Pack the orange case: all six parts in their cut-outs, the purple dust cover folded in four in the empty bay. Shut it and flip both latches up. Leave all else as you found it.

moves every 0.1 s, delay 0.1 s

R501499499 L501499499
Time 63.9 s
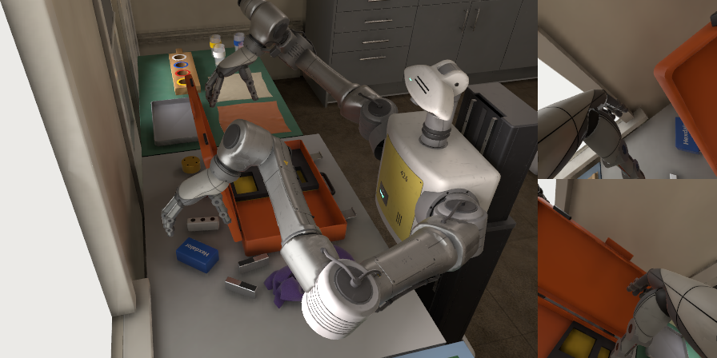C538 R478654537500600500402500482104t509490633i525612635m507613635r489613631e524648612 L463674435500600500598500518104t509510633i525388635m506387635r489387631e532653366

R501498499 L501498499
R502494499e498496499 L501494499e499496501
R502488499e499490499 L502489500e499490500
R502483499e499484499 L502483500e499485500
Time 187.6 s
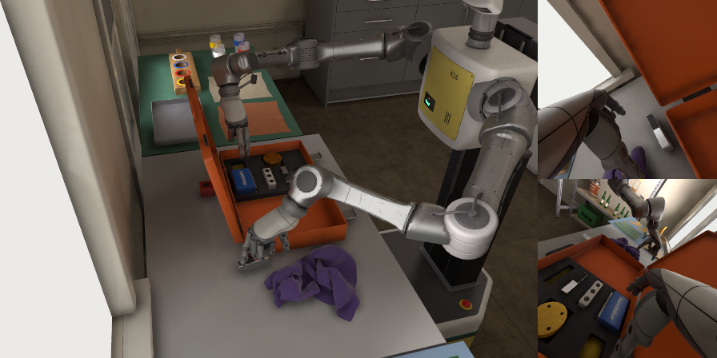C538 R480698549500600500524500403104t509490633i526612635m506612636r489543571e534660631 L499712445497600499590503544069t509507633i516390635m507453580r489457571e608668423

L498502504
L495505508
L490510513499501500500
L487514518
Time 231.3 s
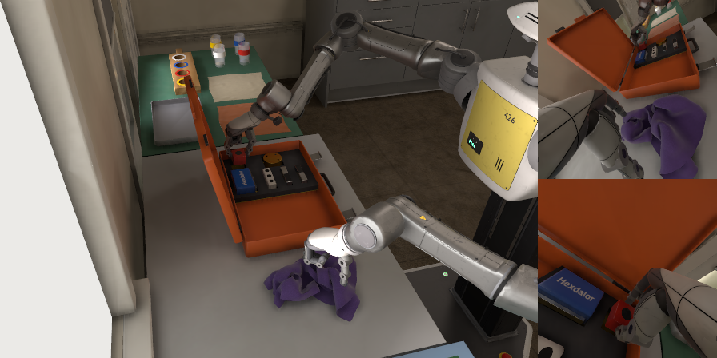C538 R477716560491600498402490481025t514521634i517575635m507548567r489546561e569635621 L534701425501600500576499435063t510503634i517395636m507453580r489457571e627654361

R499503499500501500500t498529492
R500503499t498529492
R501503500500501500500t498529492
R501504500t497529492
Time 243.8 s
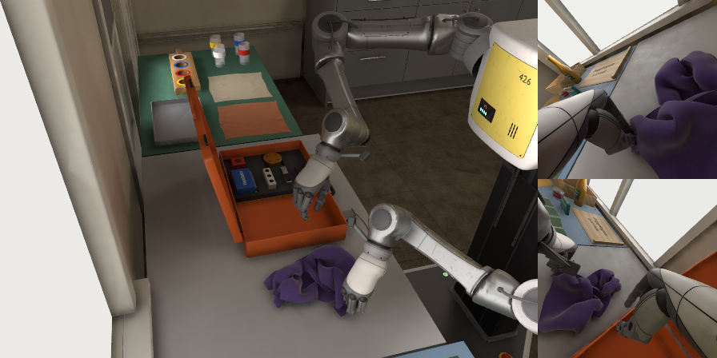C538 R530698469500600500428500430016t515528634i516573635m507547581r489543572e547621572 L552730420500600500556500583000t517459635i519451633m507453579r489456570e634683384

Lt506456476m500500497r500500497
Lt506456475m500500497r500500497
Lt506455475m500500497r500500497
Lt506455475m500500497r500499497
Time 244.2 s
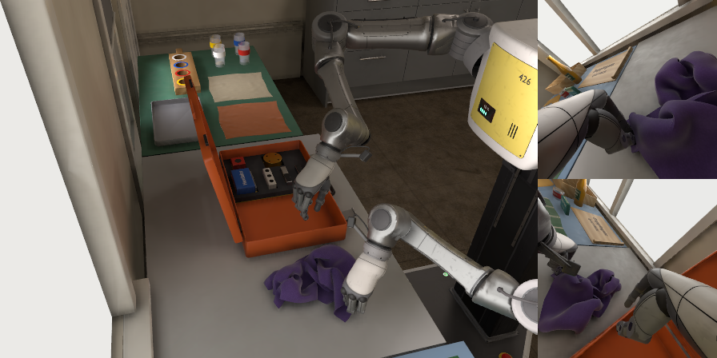C538 R530698469500600500428500430016t515528634i516573635m507547581r489543572e547621572 L552730420500600500556500583000t517459635i519451634m507453574r489456566e634683384

Lt506455475m500500497r500499497
Lt506455475i508537473m500500497r500499497
L501499501t506455475m500500497
L501493500t506455475m500499497r500499498
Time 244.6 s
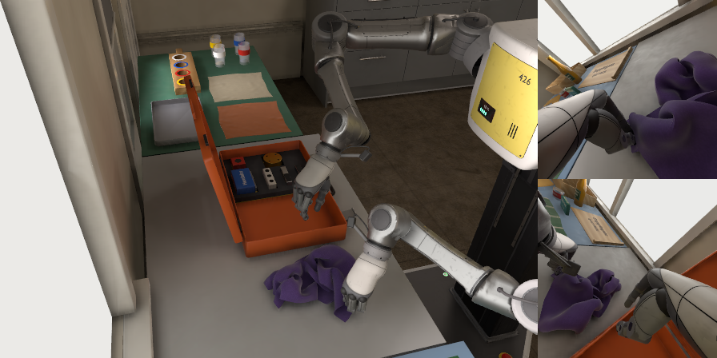C538 R530698469500600500428500430016t515528634i516573635m507547581r489543572e547621573 L552730420500600500556500583000t517459635i519451634m507453571r489455562e634683384

L502484499t506455475
L503474497500501500500t506455475r500498499e496489493
R501499498500499500500t499496500i500505500 L504472496500505500500t506455475e498485488
R500501494500498500500t499493500i500508500 L504476494500511500500t506455475e504483482
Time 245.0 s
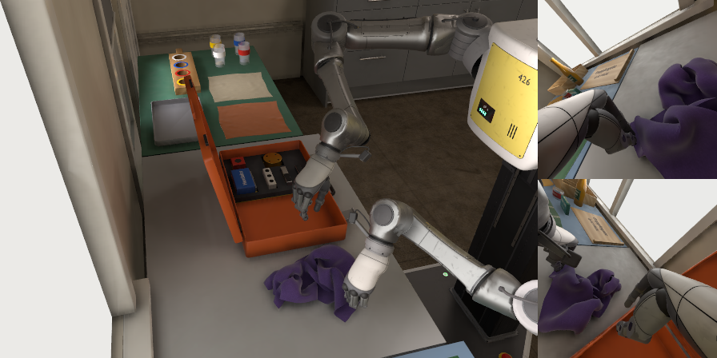C538 R530698469500600500428500430016t515528634i516573635m507547581r489543572e547621573 L552724419500600500556500583000t517460635i519451634m507452568r489454560e634681382

R499503488500496500500t499493500 L505482492500516500500t506455475e510481479
R499504482500494500500 L505483490500518500500t501495499i499495501e514478476
R498504479500493501500 L506483490500519500500m500501505r500502504
R497505479499493501500 L507483489500519500500t509458478i507532479m500501504r500502503
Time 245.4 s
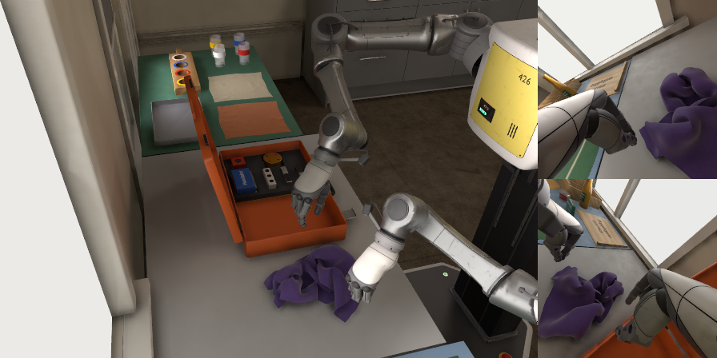C538 R529700464500600500432500427027t514521634i516581635m507547581r489543572e546621568 L554716416500600500572500570000t517459635i519450634m507452568r489453560e638673373

R497505479499493500500 L508483489500519500500t507466484i506529484m500499498r500500499
R498505479500493500500 L507483489501519500500t505476489i504521490m500500497r500499497
R498503481500494501500 L507483489501519500500t503486494i503511495m500500497
R498503486499495500500 L506484489500518500500t501495497i501502499m500499497r500499497
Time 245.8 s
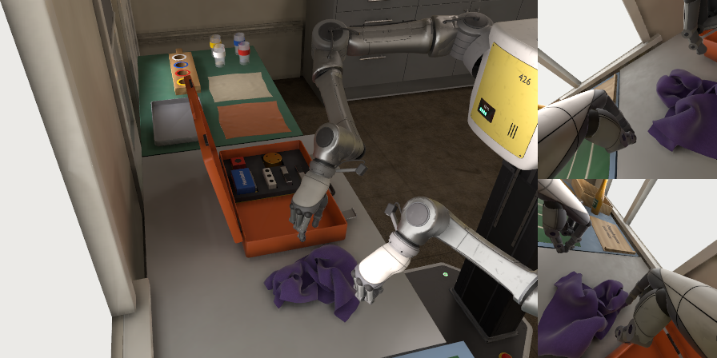C538 R528702455500600500440500420027t514520634i516581635m507547581r489543572e546622560 L557709411500600499588500547000t517457634i518447635m507452568r489454561e646663364

R499502492499497500500 L505486492500515500500t501498498i500499500m500499499r500499499
L504490495501510500500m500500502r500500502
R501499501 L503494498501506500500m500501505r500502504
Lm500501505r500502505
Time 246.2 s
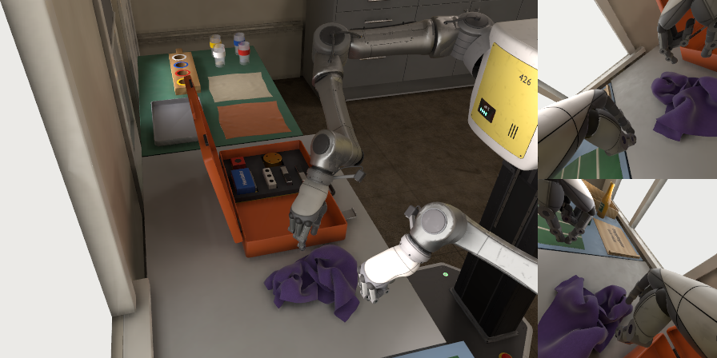C538 R527703450500600500444500417027t514520634i516581635m507547581r489543572e546623556 L558704407500600500596500527000t517458633i519445635m507451567r489453559e653653358

hold
Lm500500502
Lt499505501i499496501m500501508r500501508
L500500502500499500500t499508501i499489501
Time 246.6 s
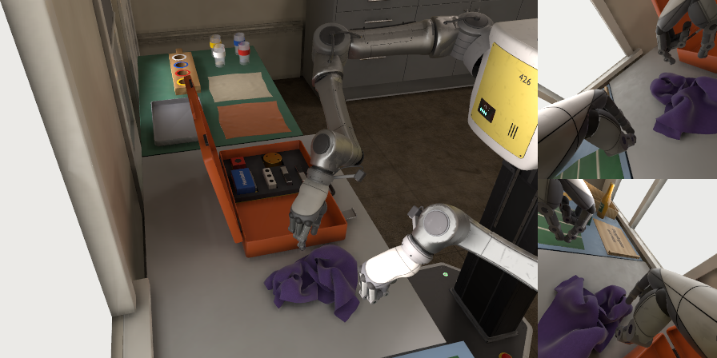C538 R527703450500600500444500417027t514520634i516581635m507547581r489543572e546623556 L559703406500600500597500524000t517458633i519444635m507452572r489455564e654652357

L499501503500497500500t498510501i498486501m500500506r500501506
L498504505500493500500t498510500i498487500e490509506
L496508508500488500500t499508500i499491500e485516510
L494511510499484501500t499504500i499495500e480523515
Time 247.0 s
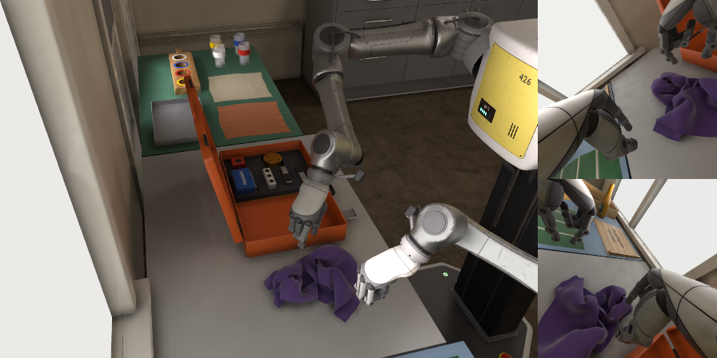C538 R527703450500600500444500417027t514520634i516581635m507547581r489543572e546623556 L558704407500600500596500529009t516468634i517432636m507453580r489456572e652654358

L493512511499483500500
L494513512499482500500
L494513512499482500500
L494512511500482500500t500499500
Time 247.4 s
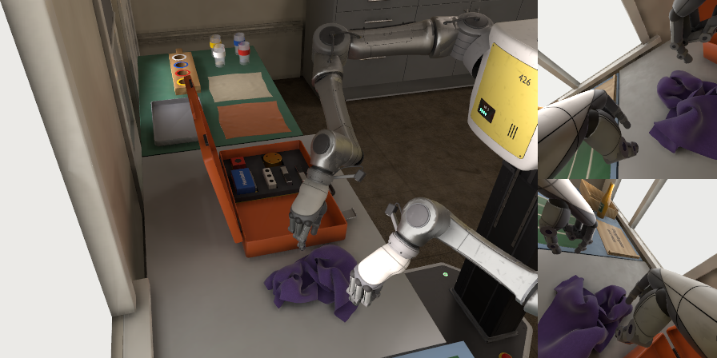C538 R527703450500600500444500417027t514520634i516581635m507547581r489543572e546623556 L555710411500600500586500552016t515472634i517427636m507453580r489456572e644664365

L495511510500482500500
L495514510499485500500
L494518511499490500500
L494521511499493500500e488512516
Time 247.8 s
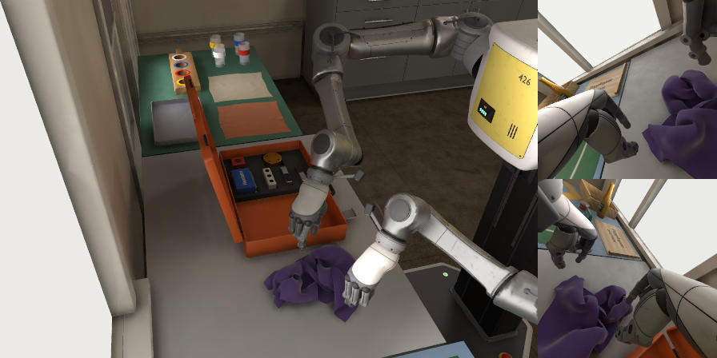C538 R527703450500600500444500417027t514520634i516581635m507547581r489543572e546623556 L553716415500600500570500571015t515471634i517427636m507453580r489456572e637673374

L496522509499495500500
L497520506500497500500
L499518503
L501515501
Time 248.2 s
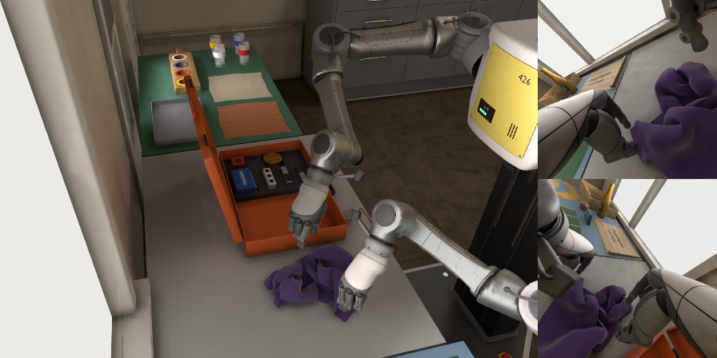C538 R527703450500600500444500417027t514520634i516581635m507547581r489543572e546623556 L550725418500600500564500577015t515471634i517427636m507453580r489456572e634678380

L501513501
L501509501
hold
L501503501500500500500t501497500i500504500
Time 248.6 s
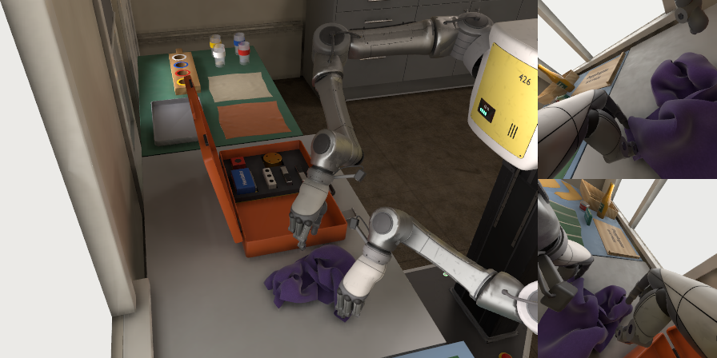C538 R527703450500600500444500417027t514520634i516581635m507547581r489543572e546623556 L550730418500600500564500577014t515471634i516428636m507453580r489456572e635680381

Lt501495500i500506500
hold
Lt501496500i501507499
Lt501496500i501508499
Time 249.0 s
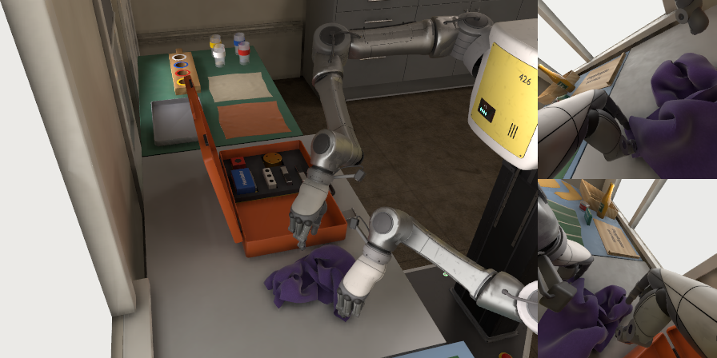C538 R527703450500600500444500417027t514520634i516581635m507547581r489543572e546623556 L550730418499600499564501577010t516468634i516430636m507453580r489456572e635680381

Lt501496500
Lt501496500i501505500
Lt501496500i501504500
L501503501t501496500i501504500
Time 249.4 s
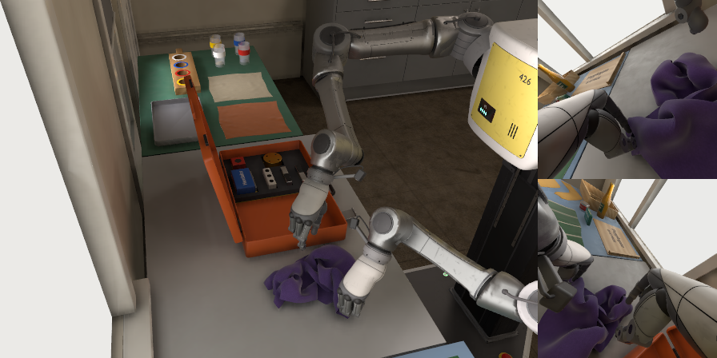C538 R527703450500600500444500417027t514520634i516581635m507547581r489543572e546623556 L550730418500600500564500577002t516463634i517438635m507453580r489456572e635681381

Lt501496500i500505500
Lt501495500
Lt501495500i500505500
Lt501495500i501505499
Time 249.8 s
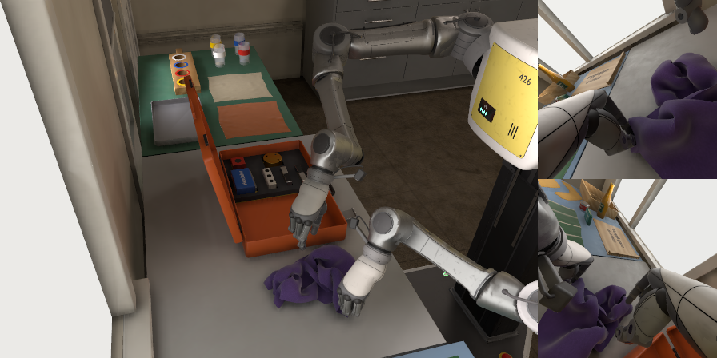C538 R527703450500600500444500417027t514520634i516581635m507547581r489543572e546623556 L550730418500600500564500577000t517460635i518442636m507453580r489456572e635681381

Li501506498
Lt502482494i503517494m500500499r500500498
Lt504467485i506532484m500500496r500500497
Lt506456475i509543473r500500497
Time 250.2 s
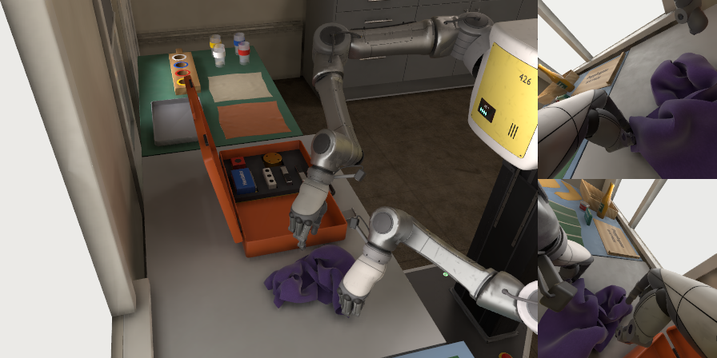C538 R527703450500600500444500417027t514520634i516581635m507547581r489543572e546623556 L550730419500600500564500577000t517458635i518443636m507453580r489456571e635680381

Lt506457475i509542472m500500497r500500497
Lt506457475m500500497r500500497
L501500500500500500500t505461477m500500497r500500497
Lt505461477m500500497r500500497
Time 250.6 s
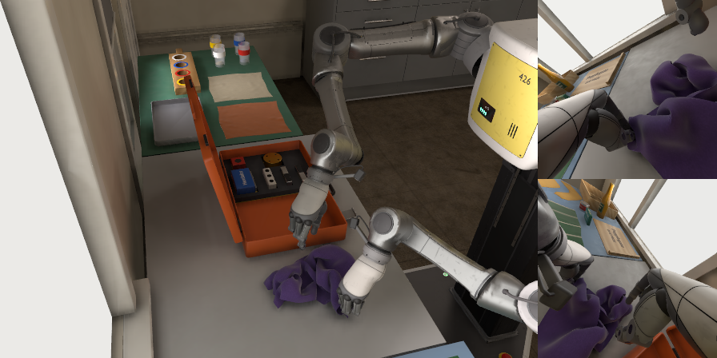C538 R527703450500600500444500417027t514520634i516581635m507547581r489543572e546623556 L550730419499600500564500577000t518454634i518443636m507453575r489456567e635681381

Lt505460477m500500497r500499497
Lt505460477m500500497r500499497
Lt505460477m500500497r500499497
L501499501t505460477m500500497
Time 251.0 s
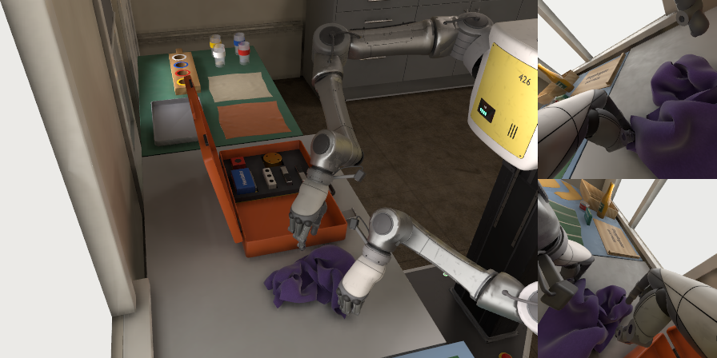C538 R527703450500600500444500417027t514520634i516581635m507547581r489543572e546623556 L549730418499600501564500577000t518454634i518444636m507453571r489456563e635681381

L501494501t505460477m500499498r500499498
L501488501t505460477m500499498
L501480501t505461476r500498499
L501475501500500499500t505461477
